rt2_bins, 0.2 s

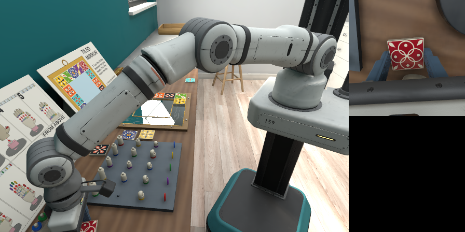R 725 -304 15, 0 0 -100, 72 69 0, 55. Base. Camera 822 42 502, -69 -50 -53, -57 82 -3

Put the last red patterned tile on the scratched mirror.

0 126 128 145 128 128 128 146 128 128 128
